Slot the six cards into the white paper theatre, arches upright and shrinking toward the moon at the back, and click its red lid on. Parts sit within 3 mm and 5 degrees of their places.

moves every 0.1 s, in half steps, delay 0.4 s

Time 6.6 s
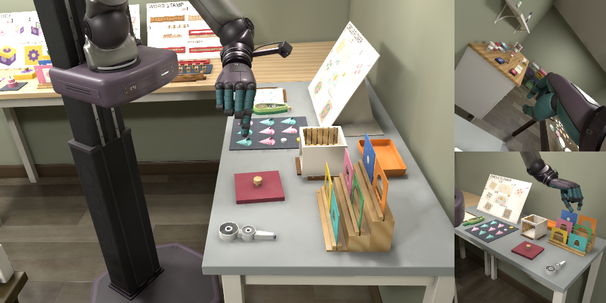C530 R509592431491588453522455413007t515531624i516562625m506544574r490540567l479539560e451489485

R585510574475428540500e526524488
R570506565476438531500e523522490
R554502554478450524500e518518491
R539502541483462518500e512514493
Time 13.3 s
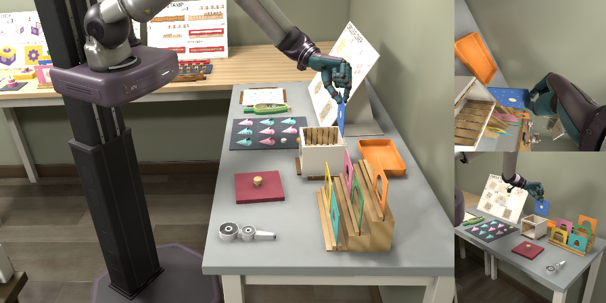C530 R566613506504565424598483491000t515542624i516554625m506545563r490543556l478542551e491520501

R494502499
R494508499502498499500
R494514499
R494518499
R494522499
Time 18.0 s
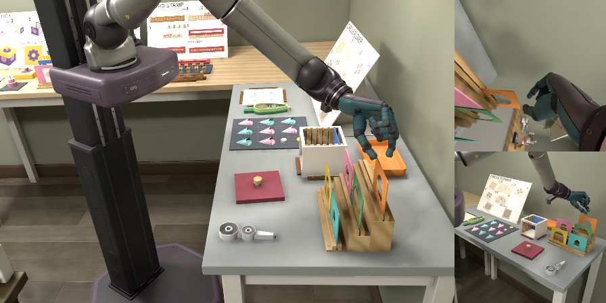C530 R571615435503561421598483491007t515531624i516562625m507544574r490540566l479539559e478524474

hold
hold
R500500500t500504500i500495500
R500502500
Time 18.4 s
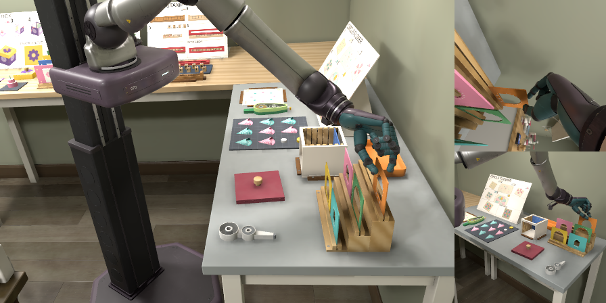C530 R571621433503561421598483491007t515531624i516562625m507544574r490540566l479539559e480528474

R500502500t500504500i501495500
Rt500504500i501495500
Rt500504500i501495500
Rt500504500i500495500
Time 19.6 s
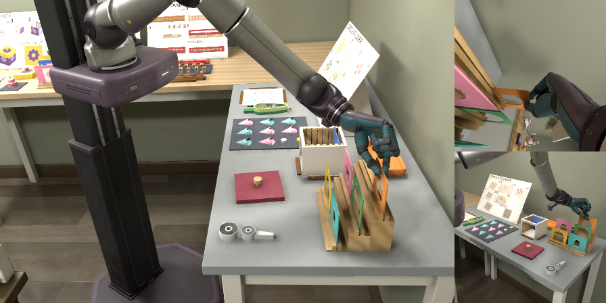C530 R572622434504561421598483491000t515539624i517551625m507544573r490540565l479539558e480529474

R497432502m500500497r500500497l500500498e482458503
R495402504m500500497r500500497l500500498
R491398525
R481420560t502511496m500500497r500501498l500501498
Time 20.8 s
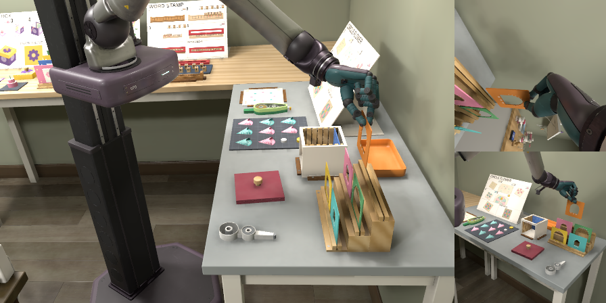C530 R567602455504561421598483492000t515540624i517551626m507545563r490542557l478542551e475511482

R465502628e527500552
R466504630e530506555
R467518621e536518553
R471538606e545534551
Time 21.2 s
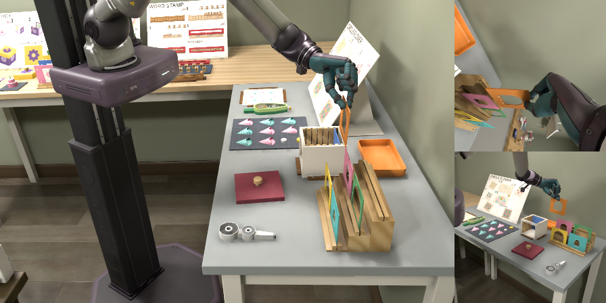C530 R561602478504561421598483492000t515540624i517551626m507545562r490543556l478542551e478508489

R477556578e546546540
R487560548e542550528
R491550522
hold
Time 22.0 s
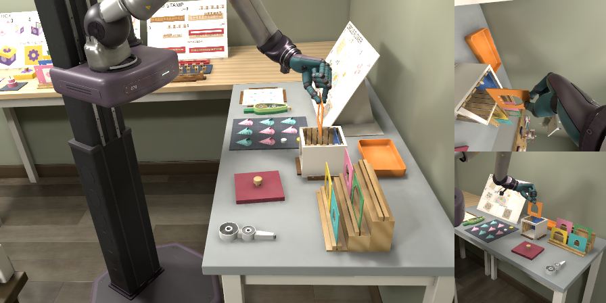C530 R554614508503561421598483491000t515540624i517551626m507545562r490543556l478542551e490516504

R494508499500498493500
R493516500500498493500
R494518499
R496522501
R497524500499500498500
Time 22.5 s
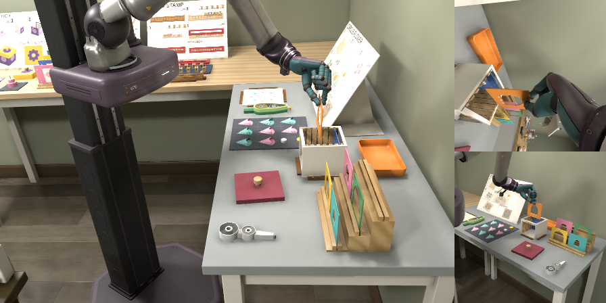C530 R554614508504561421598483491000t515540624i517551626m507545562r490543556l478542551e490517504

R497536500
R497550500
R497568500
R497578500
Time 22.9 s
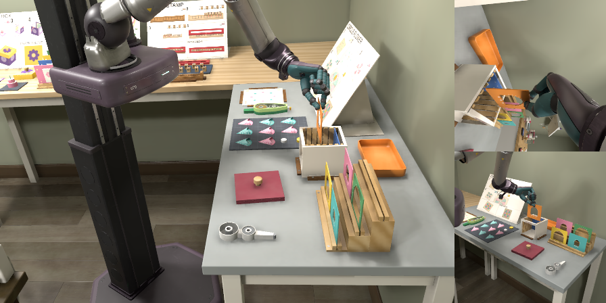C530 R553618508506560421598480492000t515540624i517551626m507545562r490543556l478542551e492520505

R497576500e525566503
R497560500
R497536500
hold
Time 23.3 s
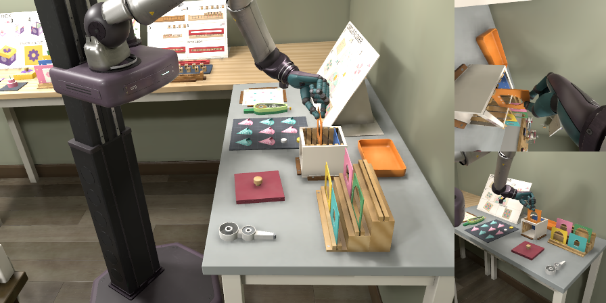C530 R554625508506560420598479492000t515540624i517551626m507545562r490543556l478542551e495525506

R497504500
hold
hold
hold
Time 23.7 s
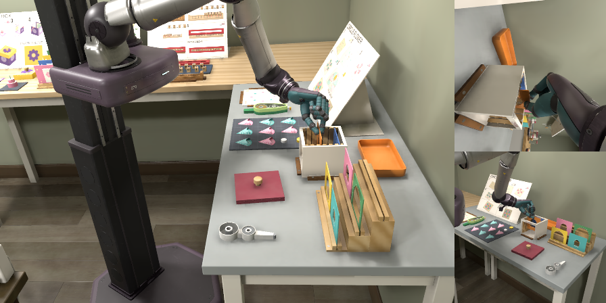C530 R554637508506560420598480492000t515540624i517551626m507545562r490543556l478542551e499535507

R497496500t501505498i500494498
Rt500501500i500499500
Rt500498500i500502500
R497496500t500496500i500504500
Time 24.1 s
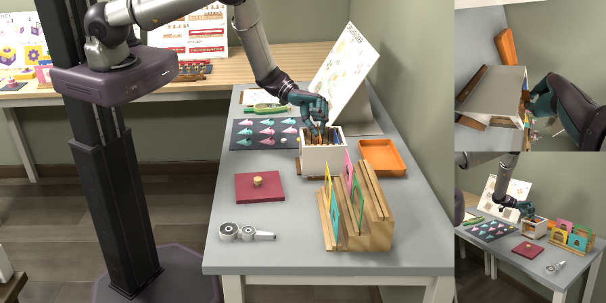C530 R554637508506560420598479492000t515540624i517551626m507545562r490543556l478542551e499536507

Rt500492500i498514501m500499503r500499502l500499501
Rt500492500i498517500m500499506r500496504l501497503
Rt500497500i498514500m500500506r500499505l500499504
Ri500502498m500500503r500499503l500499503
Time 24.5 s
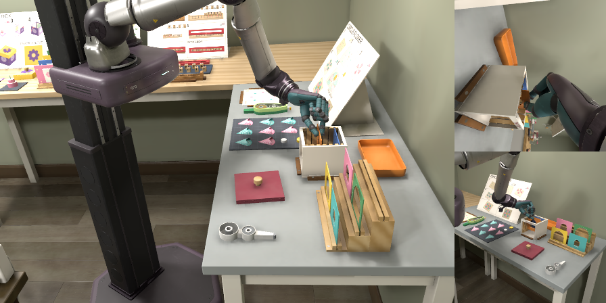C530 R554637508507560420598479492000t515537624i517552626m507545562r490543556l478542551e499535507

Ri500497499m500500502r500501504l500499505
Ri500496499m499500502l501499504
Rr500500503l501500504
Rm500500502
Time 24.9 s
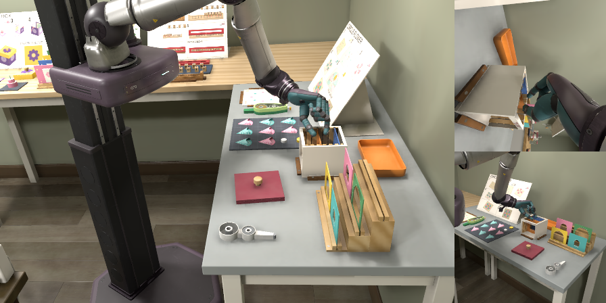C530 R554637508506560420598479492010t515531624i515567626m507544569r490541560l478540554e499535507

Rm500500502r500499502l500500501
Rm500500502
Rm500500502
hold
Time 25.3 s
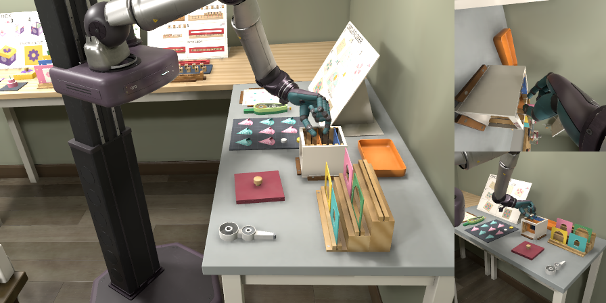C530 R554637508506560420598479492007t515531624i515563625m506544572r490541565l479539560e499535507

Rm500500502
R498494497
R500478490
R502456476502500499500
R507434450503500500500
R512424420504500502500
R518436393507500502500
R520456376507500502500
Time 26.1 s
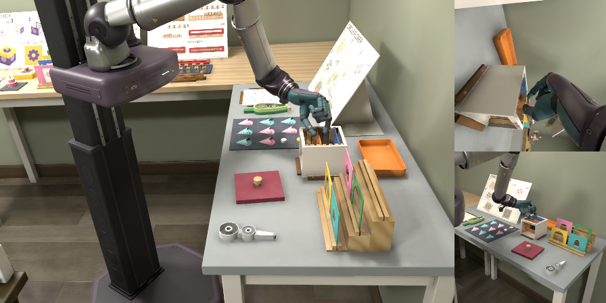C530 R554635507506560420598479492007t515531624i515563625m506544574r490540566l479539560e498533506

R521474367507500502500e454472427
R523482366507500502500
R522490375508500501500
R517500388508500501500
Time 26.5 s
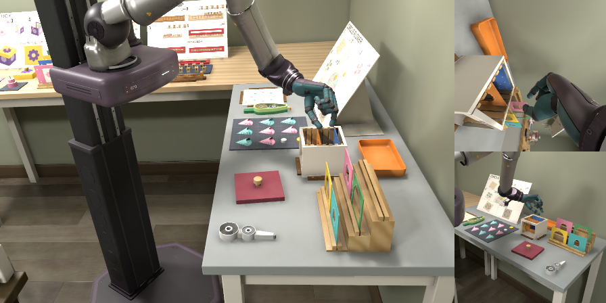C530 R556625496506562422598480492007t515531624i515563625m506544575r490540566l479539560e492523499

R512518417506500501500
R507532444
R502544473503500500500
R499544488
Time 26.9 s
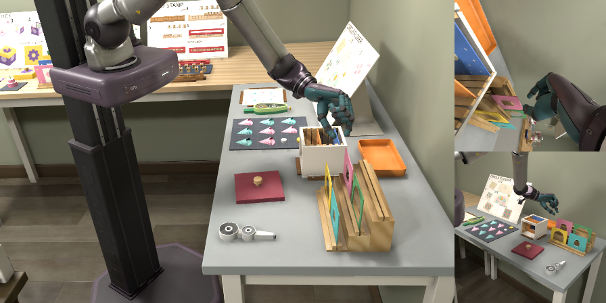C530 R561622472505566425598482491007t515531624i515563625m506544575r490540566l479539560e483519486

R499532498
hold
hold
hold
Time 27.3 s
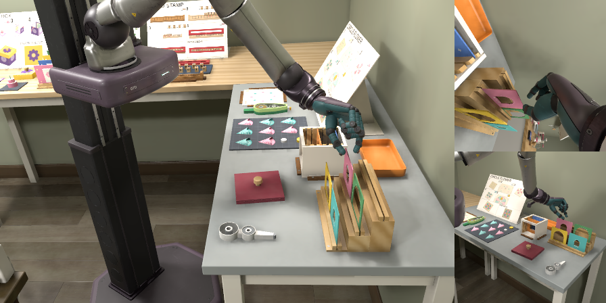C530 R562628462504567426598483490007t515531624i515563625m506544575r490540566l479539560e484524483

hold
R497500500t500504500i500495500
R497502500
Rt500504500i501495500
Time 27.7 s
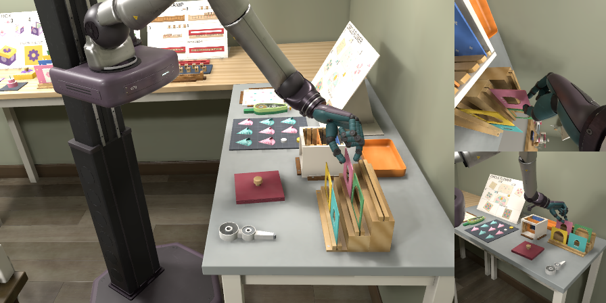C530 R562631462504568426598483490007t515531624i515563625m506544575r490540566l479539560e485526483

Rt500504500i501495500
Rt500504500i501495500
Rt500504500i500495500
Rt500504500i500496500
Rt500501500i500498499
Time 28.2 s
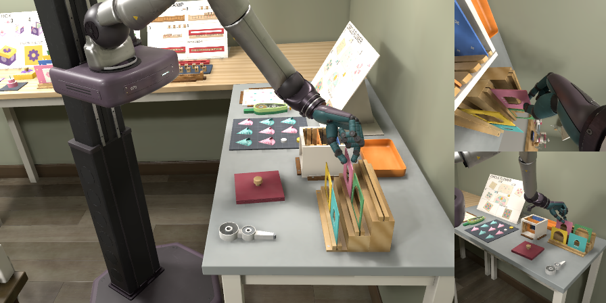C530 R562631462504568426598483490000t515536624i516557626m506544575r490540566l479539560e485526483

Rt501504499i501494498m500500499l500500499
Rt501509497i501491497m500500497r500500497l501500498
Rt502513495i502491496l501500497
Rt502514495m500500497r500500497
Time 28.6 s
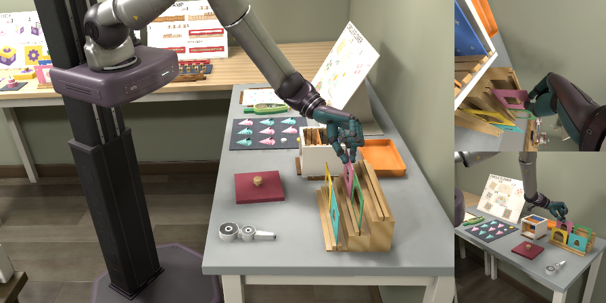C530 R562631462504568426598483490000t515539625i516553626m506544575r490540566l479539560e485526483

R497488500t501512496m500500497r500500497l501500497e495496494
R497468500i501493497m500500497r500500497e488478497
R497436500m500500497r500500497l500500498e477456500
R497406500m500500497r500500497l500500498e466432508
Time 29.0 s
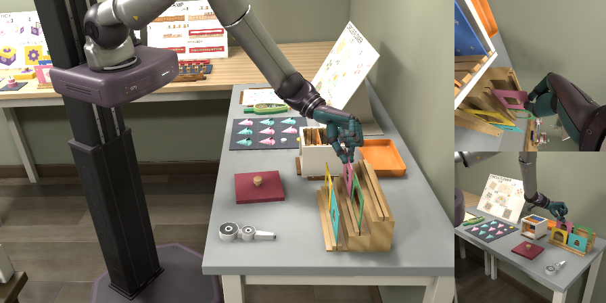C530 R562631462504568426598483490000t515538625i517550625m506544572r490540563l479539557e485526483

R493398518e466426518
R491414550t502512495m500500497r500501498l500501498e478436530
R487444588e496458541
R485472612i501494497m500500497l500501499e514480547
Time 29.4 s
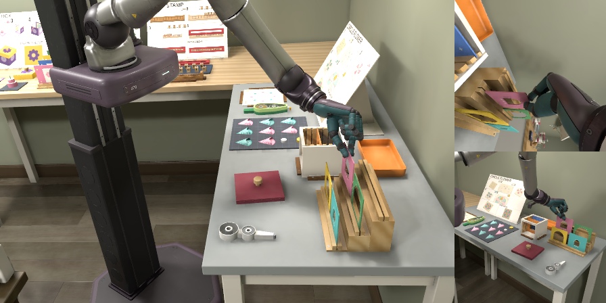C530 R563623462504568426598483490000t515538625i517549625m506544567r490540559l479539554e482520483

R485490625t502513496m500501498r499501499l500501499e525494552
R483496629e530502555
R482498627e531506557
R482498625r500502499l500501499e531510557
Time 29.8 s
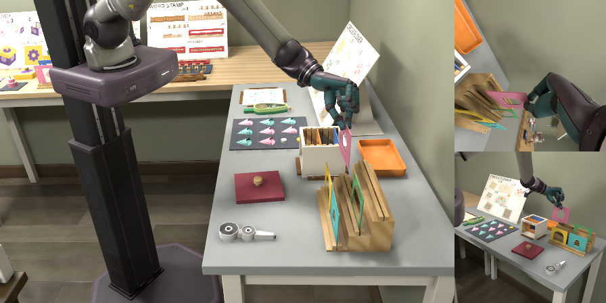C530 R561612474504568427598483490000t515537624i517549625m506544564r491541557l479540552e480511488

R485506608
R488514583
R491518550
hold
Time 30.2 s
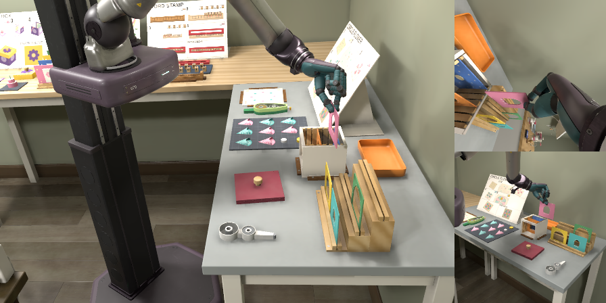C530 R559611496504568426598483490000t515537624i518549625m506545563r490542556l478541551e484511498

R496506508
hold
hold
hold
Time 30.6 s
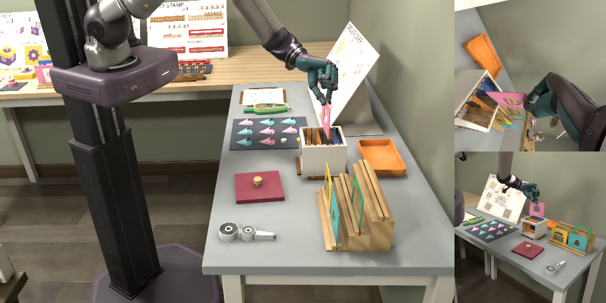C530 R558614507504568426598483490000t515537624i518549625m506545563r490543556l478542551e488513503

R502502499500506500500
R503508498500512500500
R504512499500512500500
R500516500500508500500t503514496i500495498
R497518500
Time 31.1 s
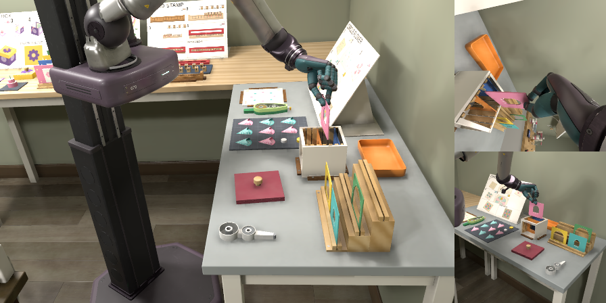C530 R558614507504568426598483490000t515537624i518549625m506545563r490543556l478542551e489514504

R494520499
R497516500
hold
hold
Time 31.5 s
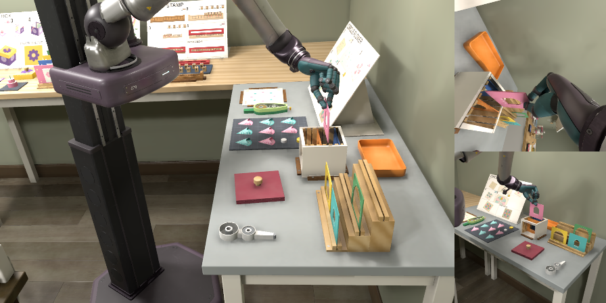C530 R558617507499568426597483484000t515538625i517549625m506545563r490543556l478542551e491518505

hold
R497490500
R497480500
R497470500
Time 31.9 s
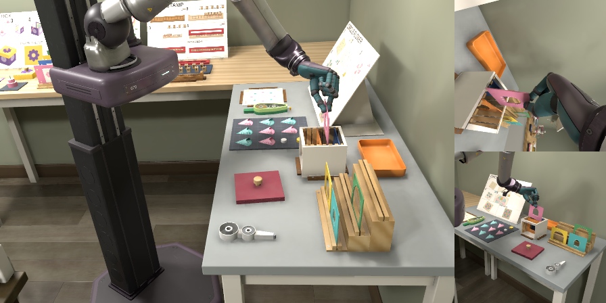C530 R558619507499567426597483484000t515538625i517550625m506545563r490543556l478542551e492519505

R496468498
R496476498
hold
hold
hold
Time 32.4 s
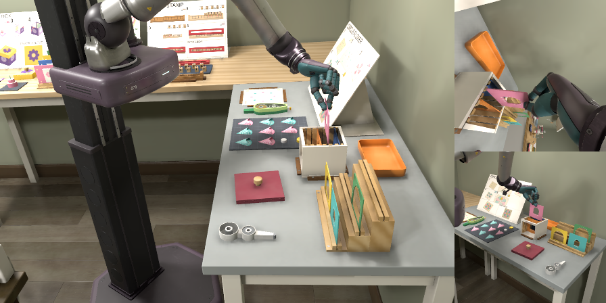C530 R558616507499568426597483484000t515538625i517550625m506545563r490543556l478542551e490516505

R497504502500498503500
R497508502500496507500
R497514500
R497518500
R497522500501498502500
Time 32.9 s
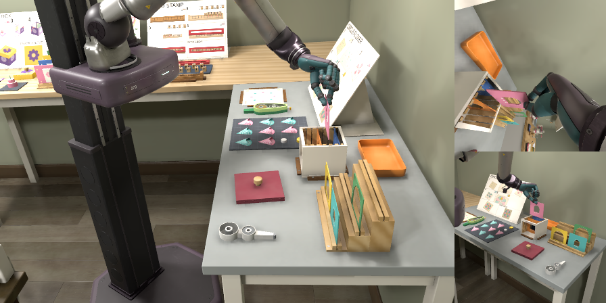C530 R558614507499568426597483484000t515538625i517550625m506545563r490543556l478542551e490515505

R497522500
R497516500
hold
hold
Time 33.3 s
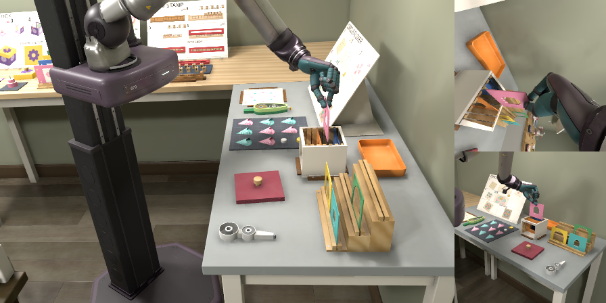C530 R558616507498568426598487485000t515538625i517550625m506545563r490543556l478542551e490516505

hold
R496516498
R496538498e516536495
R497564500e524552499
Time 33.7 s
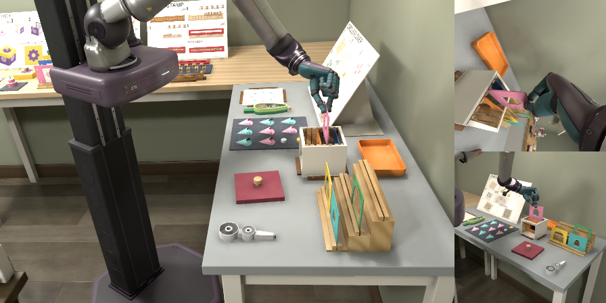C530 R558620507498568427598487486000t515538625i517550625m506545563r490543556l478542551e491518505

R497576500
R497574500
R497562500
R497540500
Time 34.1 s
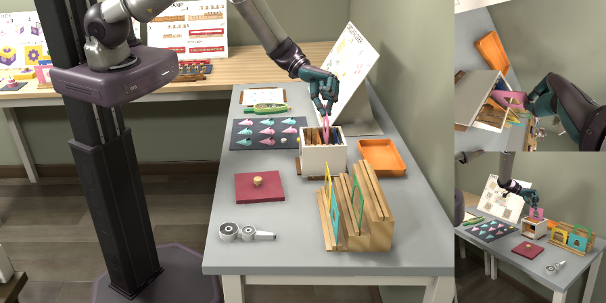C530 R558623507499568427598487486000t515538625i517550625m506545563r490543556l478542551e492520505

hold
hold
hold
Rt502511496i501496498
